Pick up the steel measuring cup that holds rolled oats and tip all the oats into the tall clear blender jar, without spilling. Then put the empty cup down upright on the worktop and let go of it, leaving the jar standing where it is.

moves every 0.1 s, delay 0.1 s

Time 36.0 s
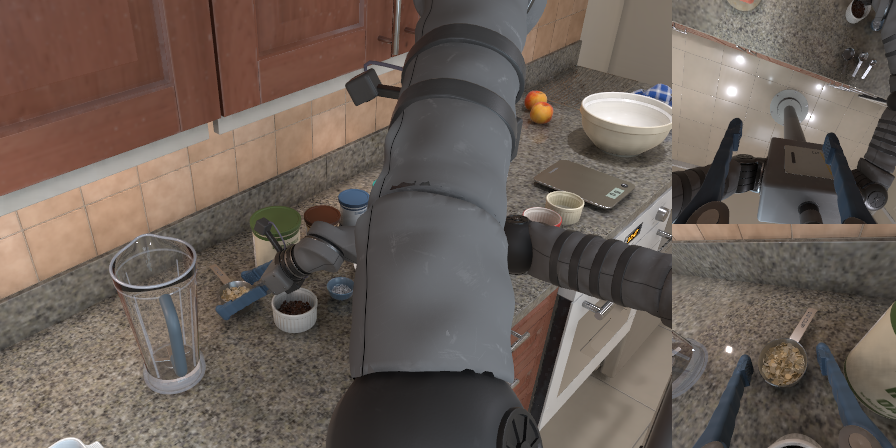C533 R446708502427564524531500595099e576657476 L526592374500600500558500581124e511564300

R500500500500500500460
hold
hold
R500500500500500500463
hold
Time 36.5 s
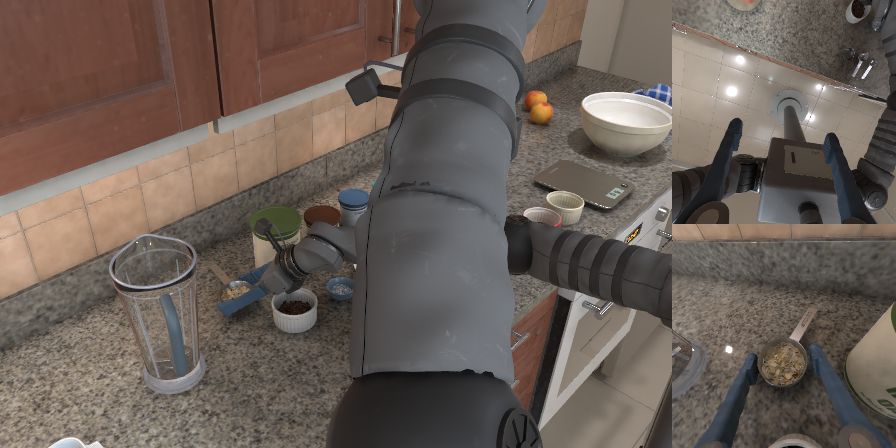C533 R446708502427564524531500595068e576657476 L526592374500600500558500581124e511564300

hold
hold
hold
hold
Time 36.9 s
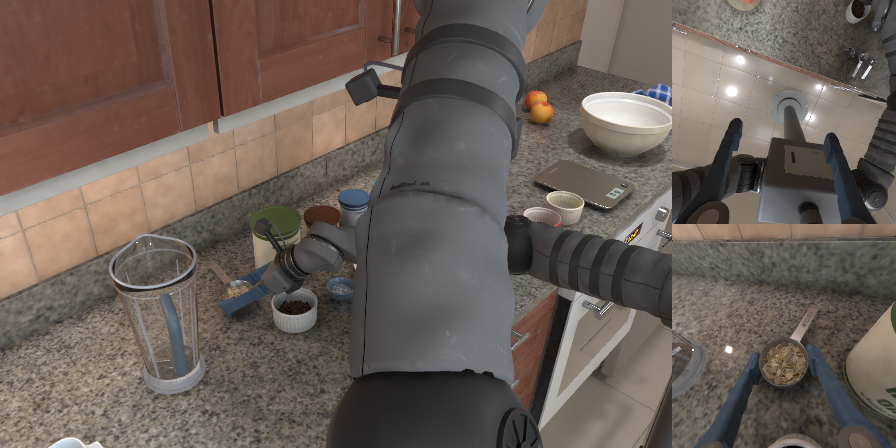C533 R446708502427564524531500595067e576657476 L526592374500600500558500581124e511564300

hold
R501494500
R501487500
R502477499
R503470498500499500500
R506462495
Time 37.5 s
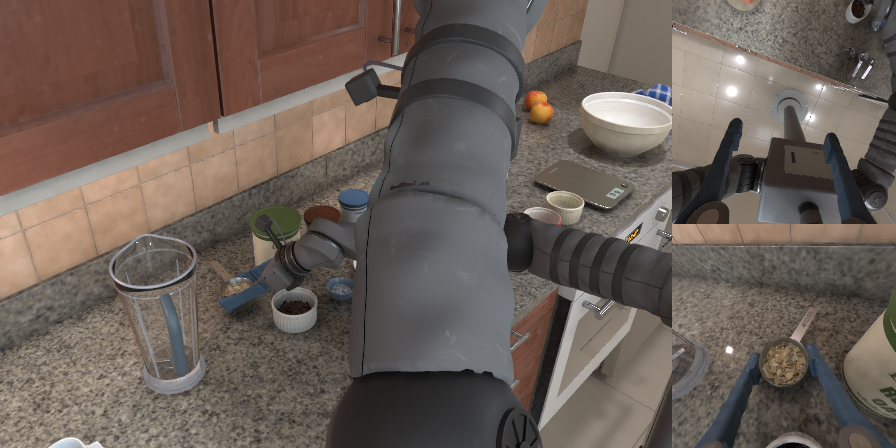C533 R446705502427564524531500595067e577656477 L526592374500600500558500581124e511564300

R509456493500498500500
R513448489500496500500
R516445485499495500500e519468518
R518442481499494500500
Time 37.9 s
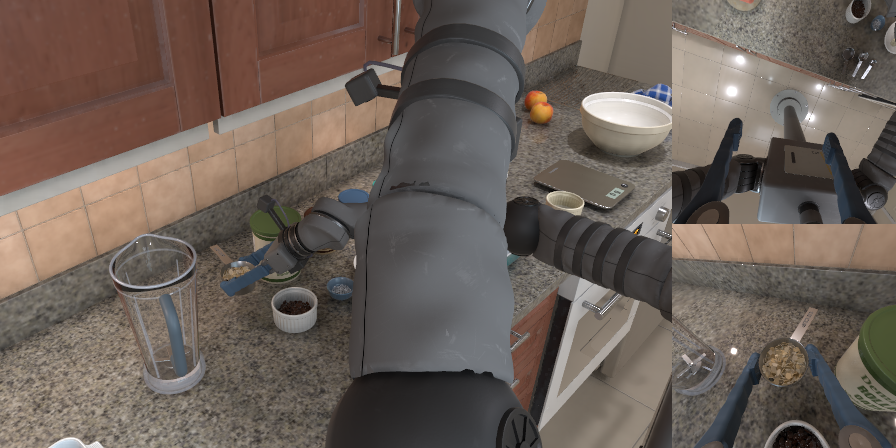C533 R449692500427564523529500596067e580649481 L526592374500600500558500581124e511564300

R519442478500494500500
R518443473500494499500
R517444470500494499500
R515445467500494499500
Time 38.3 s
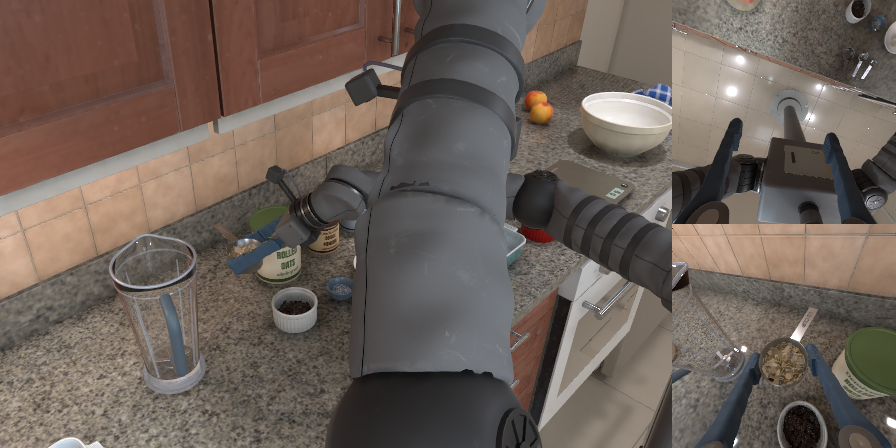C533 R454675494425564518523500597067e586639486 L526592374500600500558500581124e511564300

R512446463500494500500
R506448461500494500500
R500450457500494501500
R490454455502494503500
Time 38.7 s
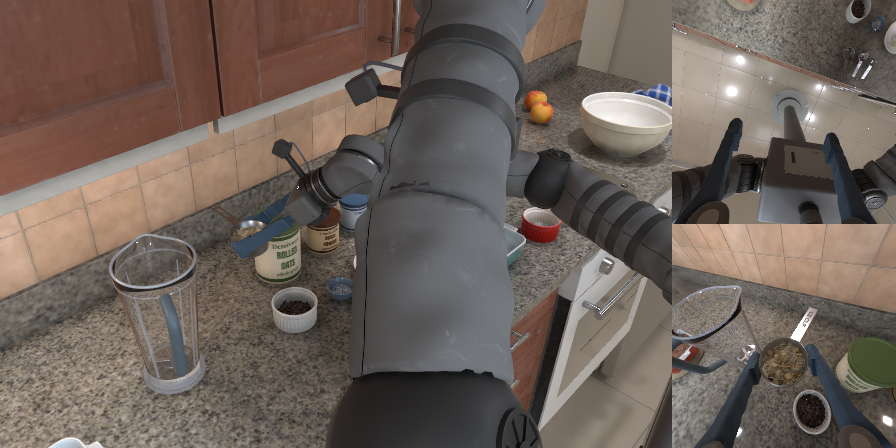C533 R458658483424564514517500598067e589630488 L526592374500600500558500581124e511564300

R481459454505494505500
R471467456507495508500
R463475459508495509500
R459483465508496510500
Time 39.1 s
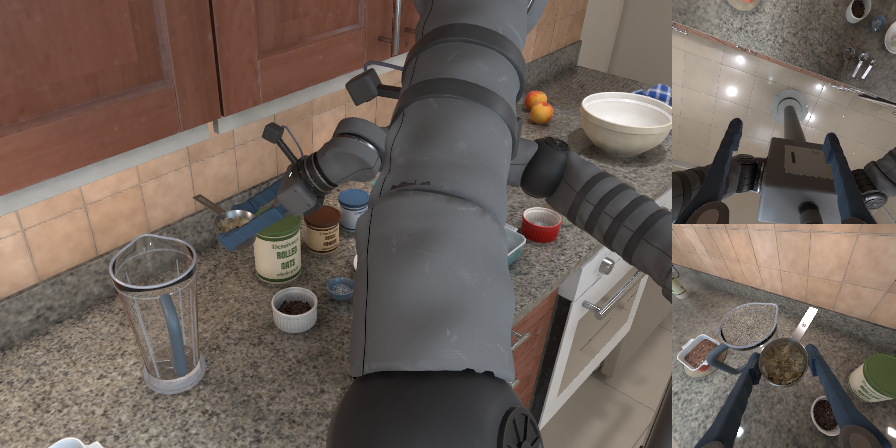C533 R454644469421561511511496599067e584623484 L526592374500600500558500581124e511564301

R458489470508496509500
R462495477507497508500
R466498482506498507500
R471500487505498506500
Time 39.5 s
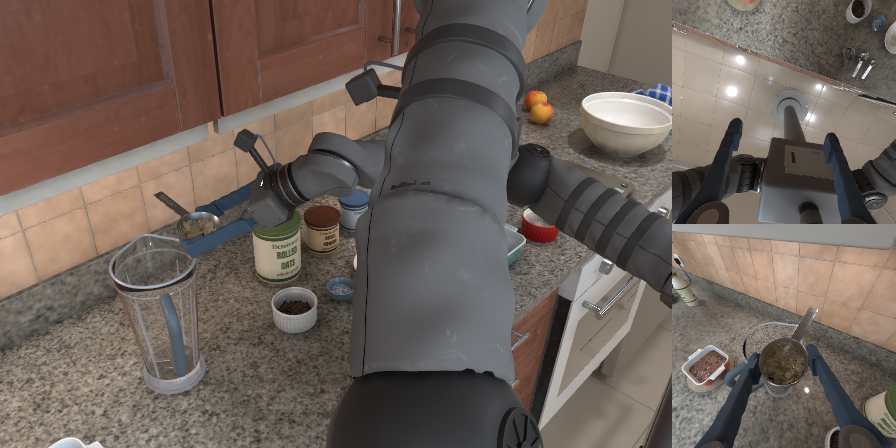C533 R441640459415552512508489599067e574623476 L526592374500600500558500581124e511563301

R476501490504499505500
R484501494
R491500496
hold
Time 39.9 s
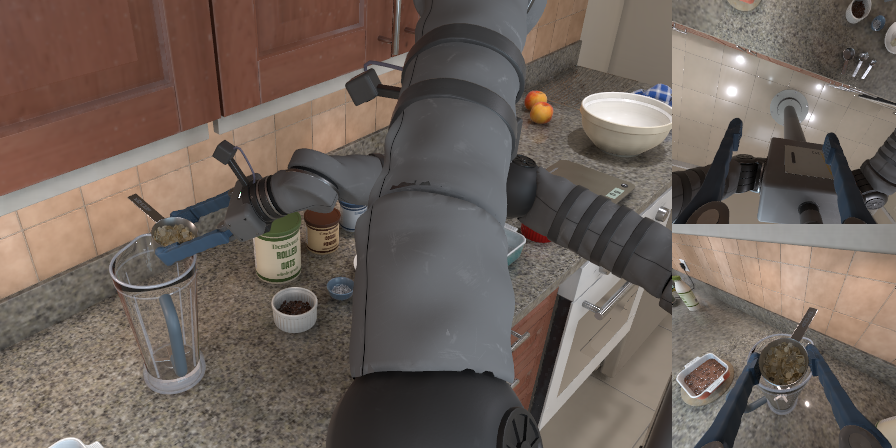C533 R433640455413547513507485599067e569625471 L526592374500600500558500581124e511563300

hold
R500500500
hold
hold
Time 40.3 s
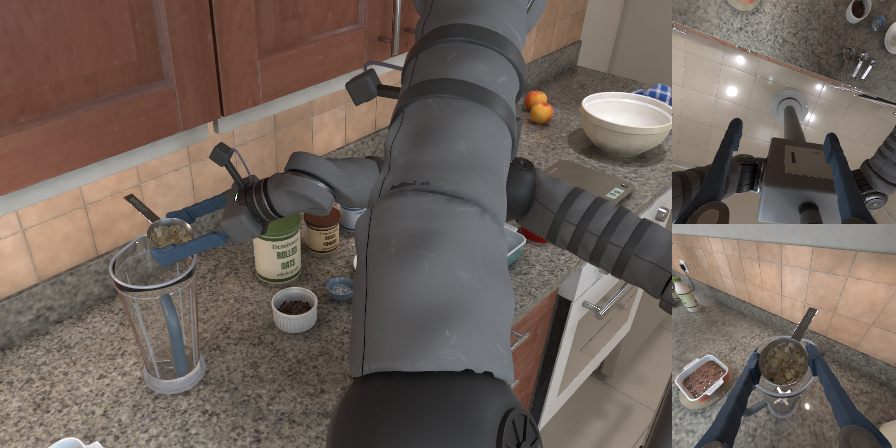C533 R432640455412546514507484599067e568626470 L526592374500600500558500581124e511564300

R496498502503498503500
R491497504506497507500
R485494508511496511500
R480493511514495513500
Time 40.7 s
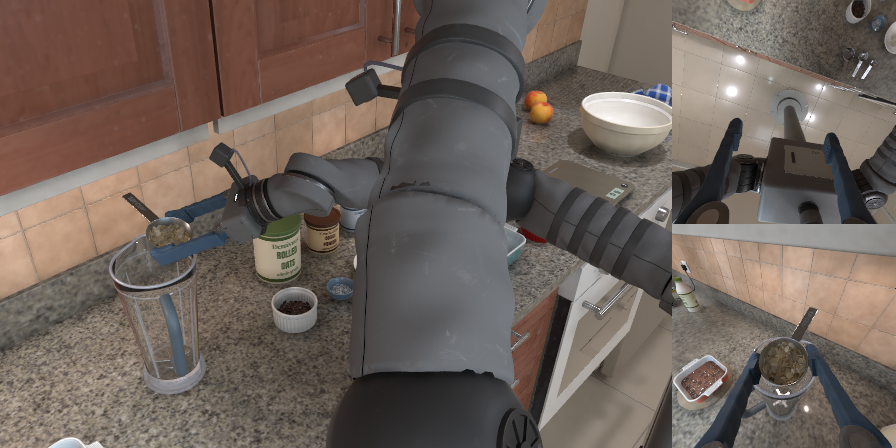C533 R431640455411544513506482598067e568626470 L526592374500600500558500581124e511564300

R478492513518494513500
R477492514521493511500
R479492514523492507500
R482493514524492504500
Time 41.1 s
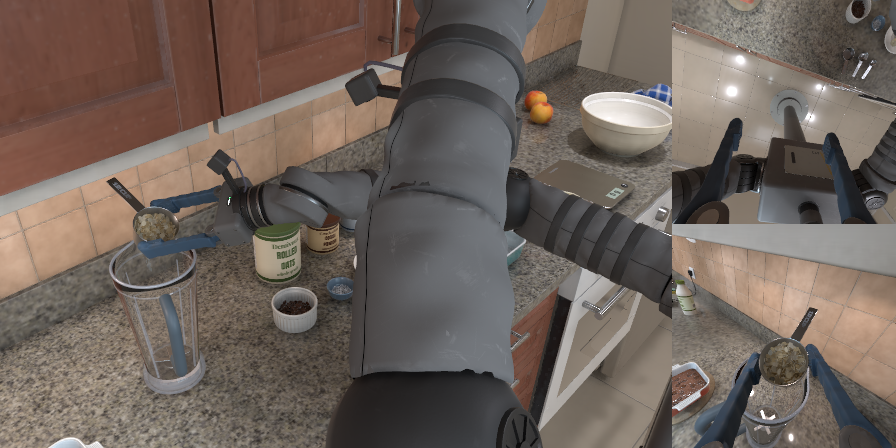C533 R425637459405529514503466594067e567631469 L526592374500600500558500581124e511564300

R485493514525493501500
R488493512525493499500
R490494510525493498500
R492494508524493497500
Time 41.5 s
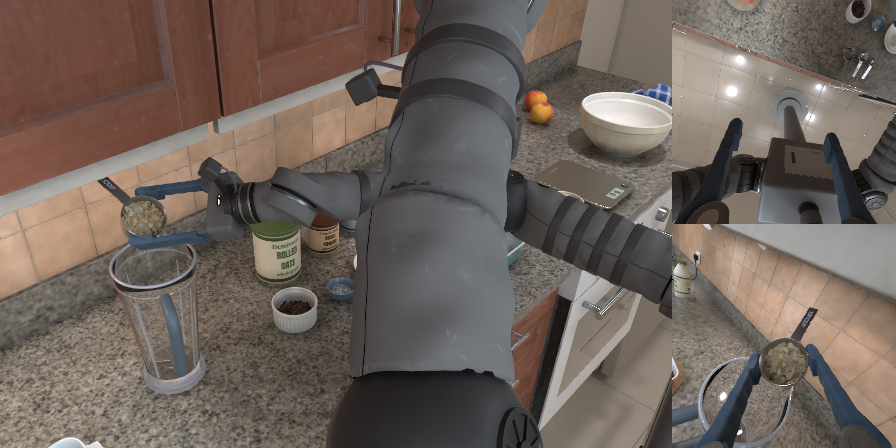C533 R419636463404523513497443582067e565629467 L526592374500600500558500581124e511564300

R495494507524492497500
R497495504524492496500
R499496502524492496500
R500497500524492497500e501483497
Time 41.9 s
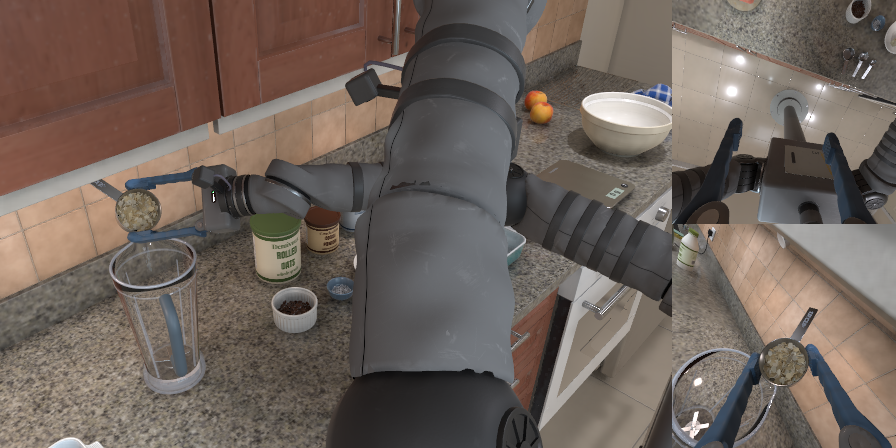C533 R417634465403523511489424564067e564625465 L526592374500600500558500581124e511564300

R501498499524492497500
R501499498524492497500
R502499498524492497500
R501499497523492498500
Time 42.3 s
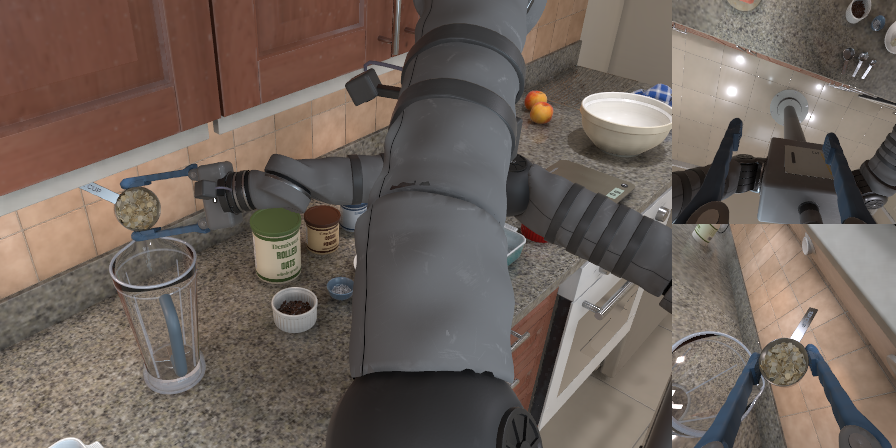C533 R417633465403524509482410541067e564620464 L526592374500600500558500581124e511564300

R501499497522492498500
R501500497521492498500
R501500497521493498500
R501500497520493499500
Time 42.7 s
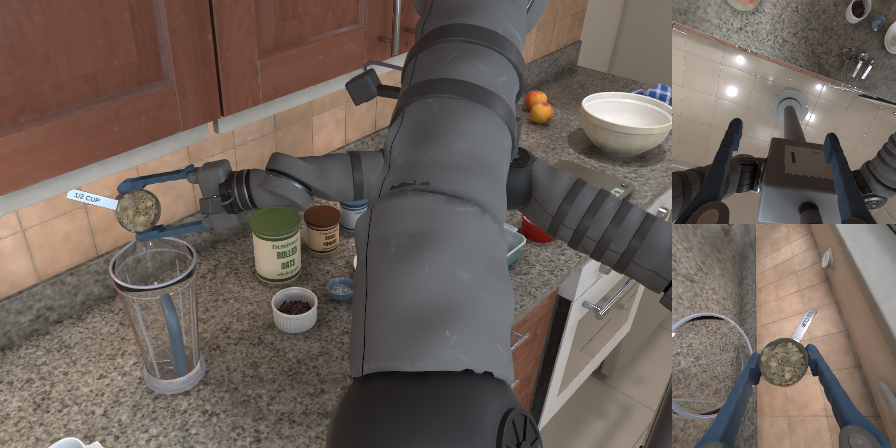C533 R418633464403524506477404516067e564617463 L526592374500600500558500581124e511564300

R501500496520493499500
R500500496519493499500
R500499496520493499500
R500500496520493499500
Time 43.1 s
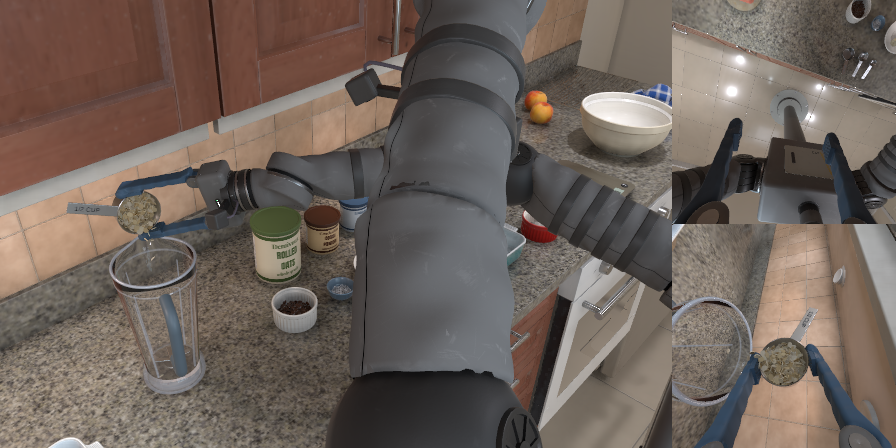C533 R418633463403524504476403493067e565614463 L526592374500600500558500581124e511564300

R501500496521493499500
R501500495521493499500
R501500495522493499500
R501501495522493499500
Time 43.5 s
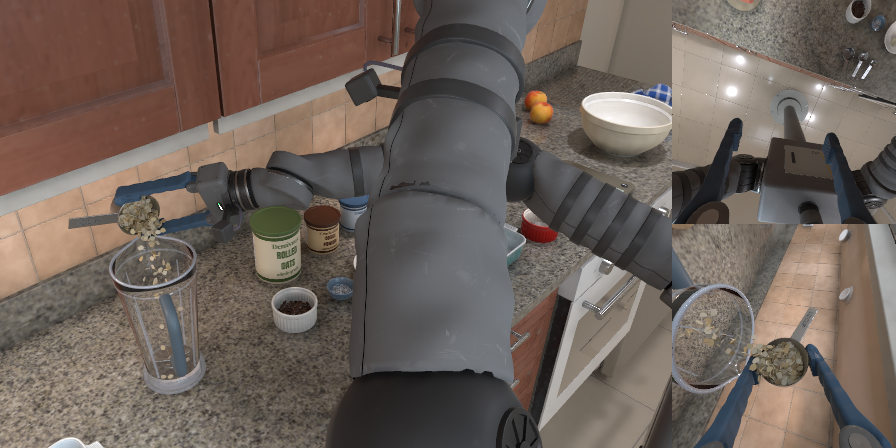C533 R418633462403524502476408470067e565612462 L526592374500600500558500581124e511564300

R501502495523492499500
R502503495523492499500
R502503494524492500500
R503503494524493500500e502498502
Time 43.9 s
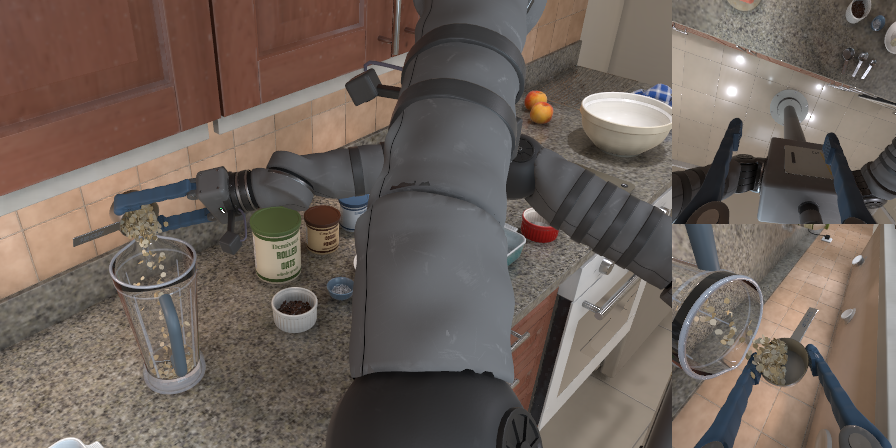C533 R418633460403525500479418446067e565611461 L526592374500600500558500581124e511564300

R503503494524493501500
R503503495524493502500
R504504494524493503500
R505505493524493505500
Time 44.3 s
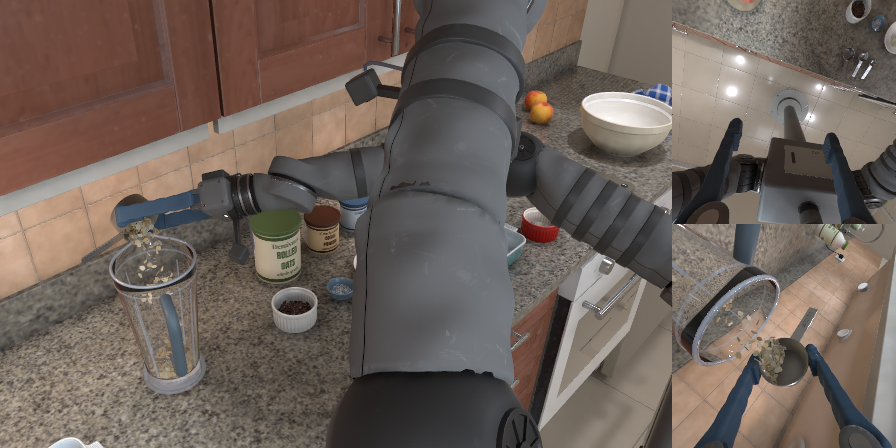C533 R419634459403525499484435426067e565610462 L526592374500600500558500581124e511564300

R506505493522494509500
R507505494520496512500
R507503496516497515500e509572526
R507500499513498515500e509571519
